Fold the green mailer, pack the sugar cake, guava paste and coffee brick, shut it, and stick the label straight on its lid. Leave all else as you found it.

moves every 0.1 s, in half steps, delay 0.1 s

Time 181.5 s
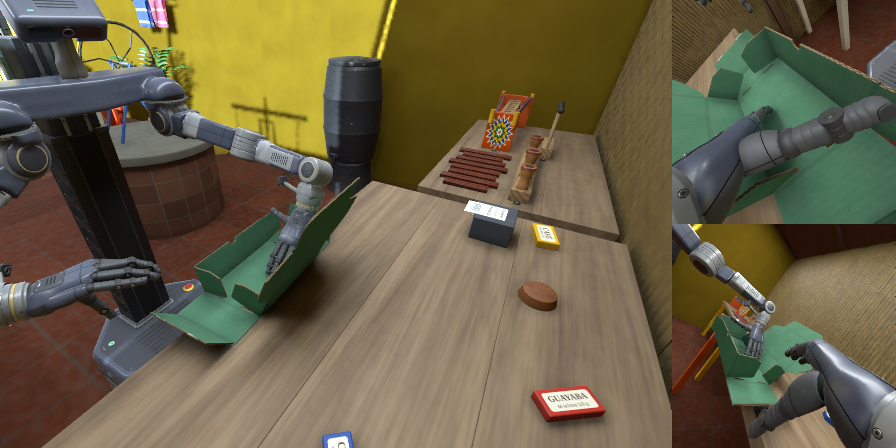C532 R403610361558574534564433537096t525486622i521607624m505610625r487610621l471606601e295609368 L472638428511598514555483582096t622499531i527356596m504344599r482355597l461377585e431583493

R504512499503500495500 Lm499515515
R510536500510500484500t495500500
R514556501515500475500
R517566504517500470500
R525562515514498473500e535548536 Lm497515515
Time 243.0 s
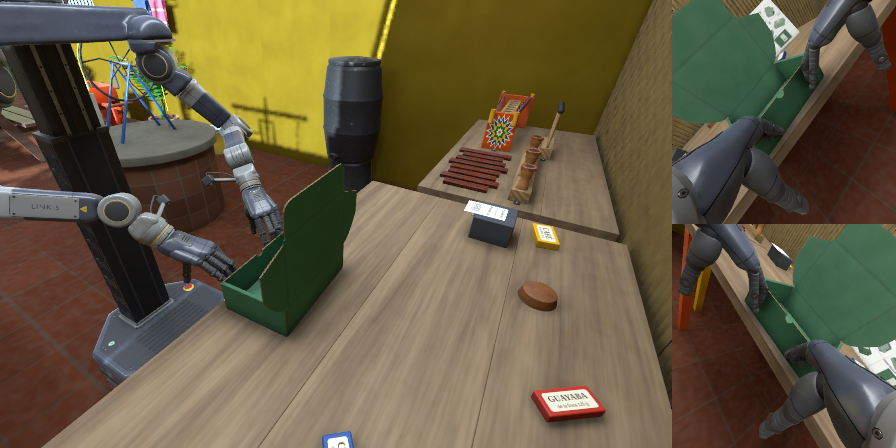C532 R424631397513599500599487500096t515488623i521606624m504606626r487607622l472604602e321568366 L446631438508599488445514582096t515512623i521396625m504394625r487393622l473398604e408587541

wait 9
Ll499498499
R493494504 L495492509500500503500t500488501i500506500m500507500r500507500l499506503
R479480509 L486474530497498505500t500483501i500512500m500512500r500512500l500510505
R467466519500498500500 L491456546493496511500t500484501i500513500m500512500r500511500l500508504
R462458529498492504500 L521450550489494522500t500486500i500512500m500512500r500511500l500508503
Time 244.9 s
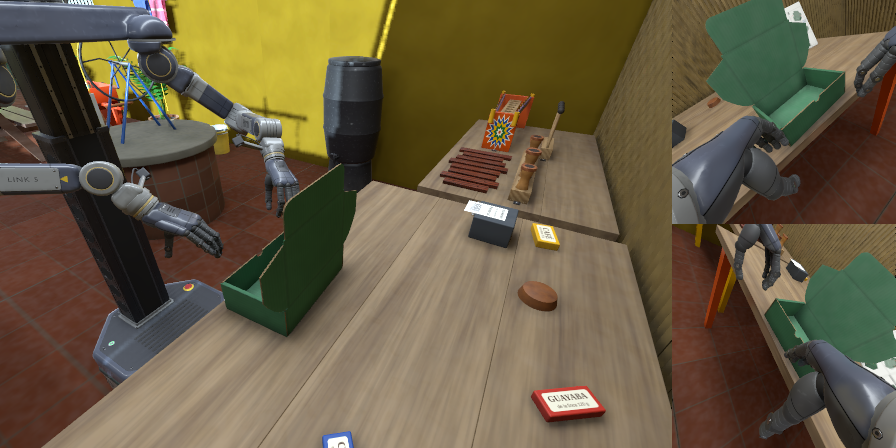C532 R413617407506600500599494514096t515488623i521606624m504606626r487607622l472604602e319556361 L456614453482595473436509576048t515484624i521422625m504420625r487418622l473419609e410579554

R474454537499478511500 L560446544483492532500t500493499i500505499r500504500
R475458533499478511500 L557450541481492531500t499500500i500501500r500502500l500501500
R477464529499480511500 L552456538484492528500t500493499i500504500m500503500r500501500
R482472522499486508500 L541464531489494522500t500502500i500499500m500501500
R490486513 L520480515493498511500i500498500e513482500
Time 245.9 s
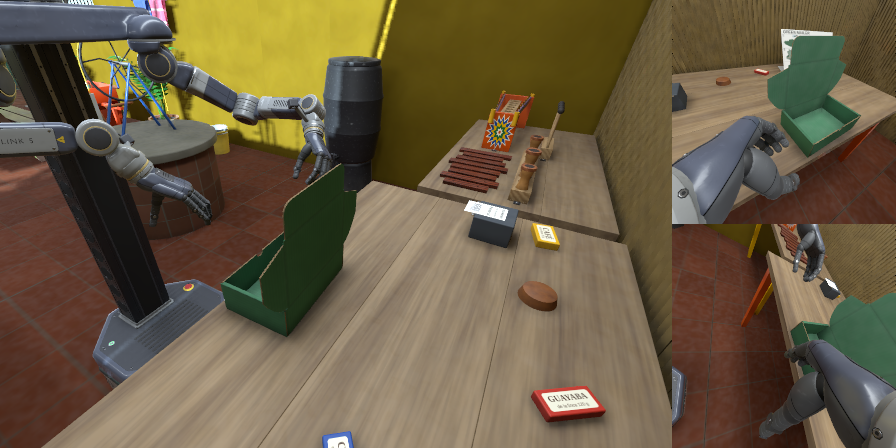C532 R405604418494600498593507537096t515488623i521606624m504606626r487607622l472604602e325542358 L475598466455576454427499569042t515482625i521425625m504425625r487424622l473422609e418571554

L497498500
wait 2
R498498501
B504500500
B513499501
B524497501
B533496501
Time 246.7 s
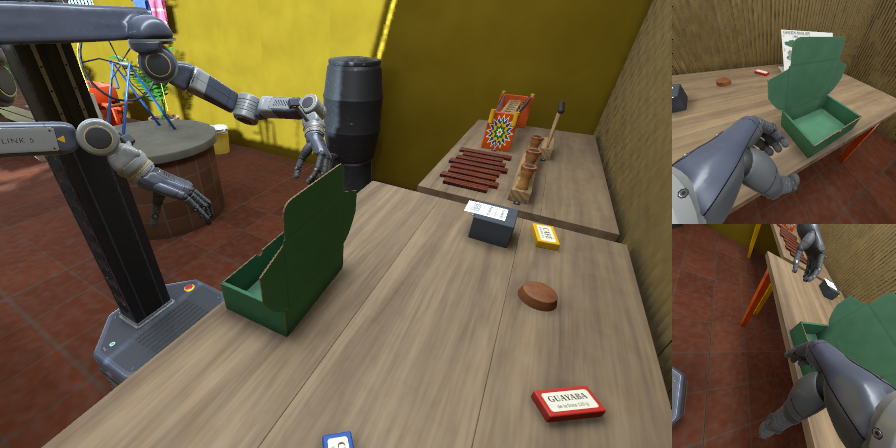C532 R406603417494600497593507537096t515488623i521606624m504606626r487607622l472604602e327542356 L476597465455576454427499569042t515482625i521425625m504425625r487424622l473422609e420571552

B541496501
B546495502
B549494502
B550495502
B549495502
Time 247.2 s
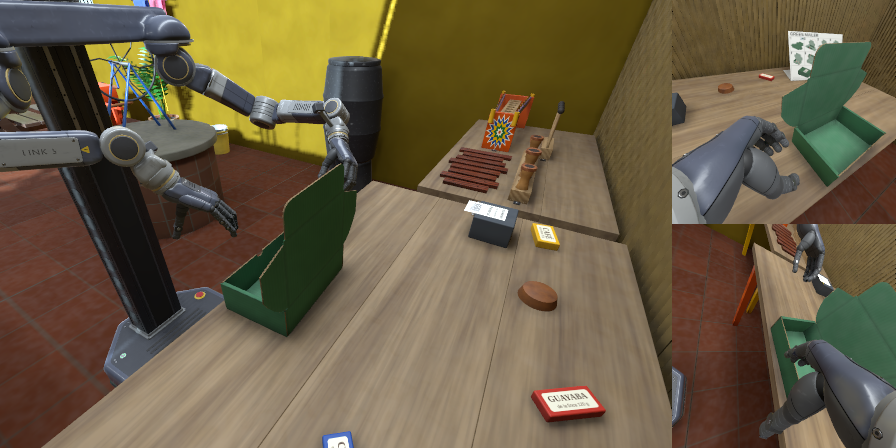C532 R426604403494600497592507537096t515488623i521606624m504606626r487607622l472604602e347542343 L496598452455576453427499568042t515482625i521425625m504425625r487424622l473422609e438571539

B544495502
B538496501
B530497501
B520498501
B509499500
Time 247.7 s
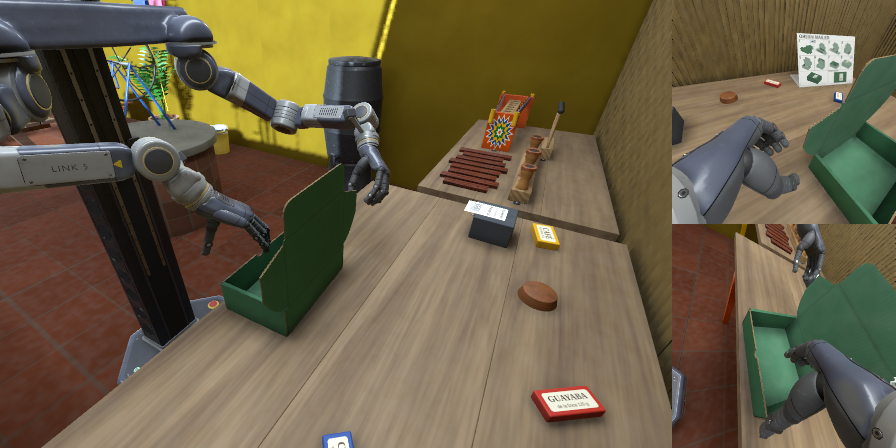C532 R446604390494600498592507538096t515488623i521606624m504606626r487607622l472604602e367542330 L515598440455576453427498568042t515482625i521425625m504425625r487424622l473422609e457571527

hold
hold
hold
hold
hold
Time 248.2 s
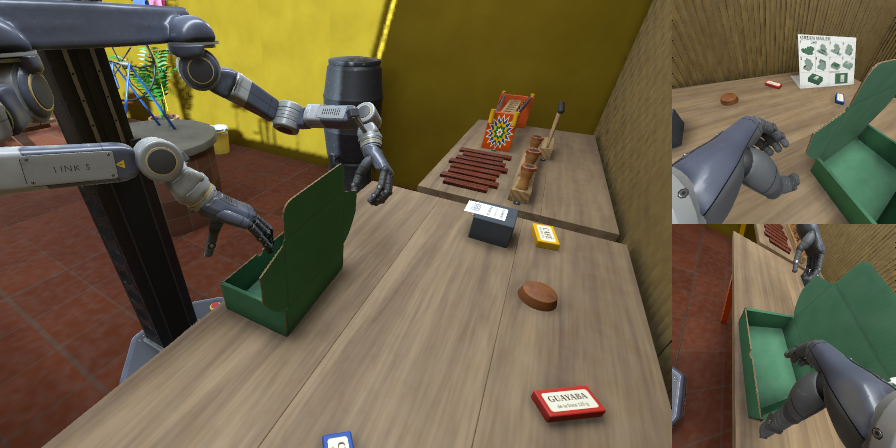C532 R447603390494600497592507538096t515488623i521606624m504606626r487607622l472604602e368542328 L516597439455576453427499568042t515482625i521425625m504425625r487424622l473422609e458571526

hold
hold
hold
hold
R522518518498494501500 L504502515497494503500
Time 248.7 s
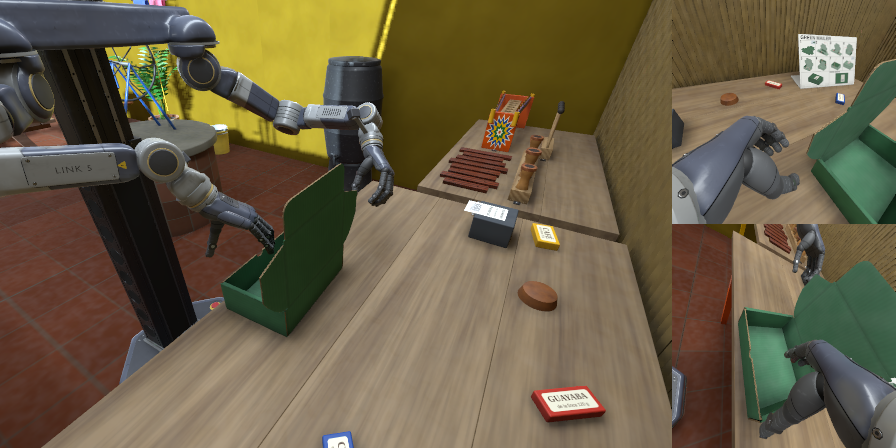C532 R447604389494600497592507538096t515488623i521606624m504606626r487607622l472604602e369542328 L517597439455576453427499568042t515482625i521425625m504425625r487424622l473422609e458571526

R546538534498488504500 L510506525494486505500
R558552543498486504500 L516510513489478506500
R560560541498486504500e576528536 L514510491487474506500
R549574535498490501500e562534537 L512512483487470506500
R538580528e543544537 L512512480487470506500
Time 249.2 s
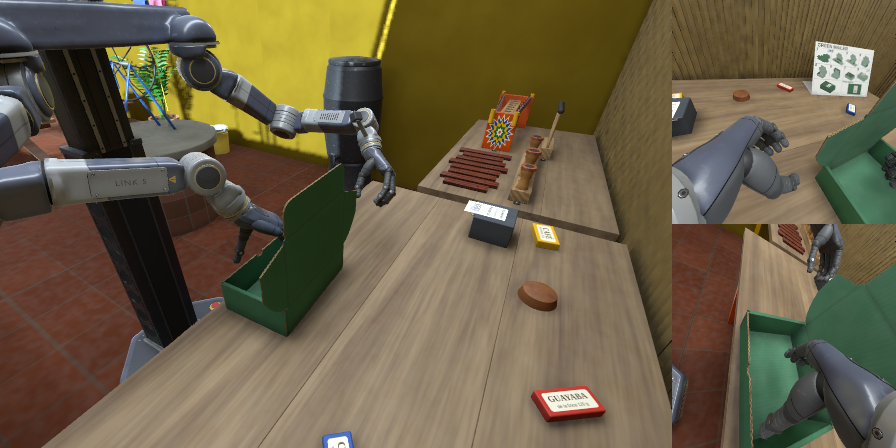C532 R461617399490599495587511548096t515488623i521606624m504606626r487607622l472604602e388549337 L521600440461569439416500554042t515482625i521424625m504425625r487424622l473422609e453577527

R526574520e528542531 L512512480485470507500
R519564513e519536526 L512512480485468507500
R509552505e510528518 L510514481485468507500
R501538502 L509514480487472506500
R497520500 L496516467488478505500
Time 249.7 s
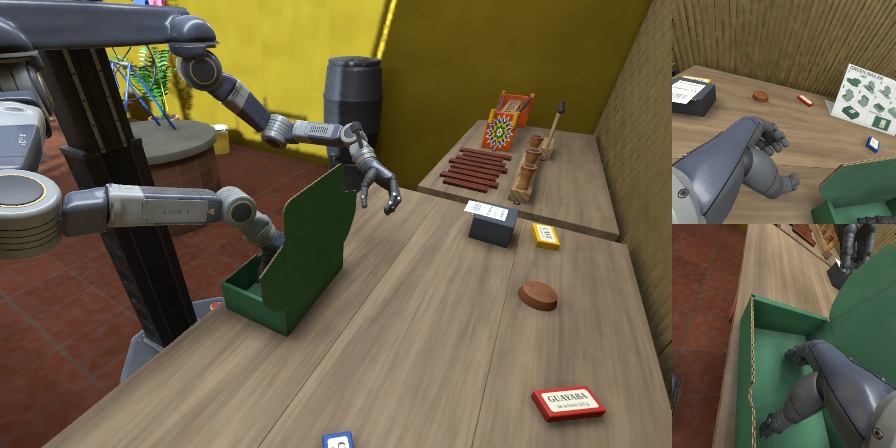C532 R467634403491599495587511548096t515488623i521606624m504606625r487607622l472604602e393557343 L525603434476559423404500529042t515482625i521424625m504425625r487424622l473422609e447583525

R493518498 L485518453490486503500
Rm500503501 L477520447493492504500e490516482
L469518453494498502500e490512488
Rm500504501 L459508479493506495500e475518497
L453498505493514488500
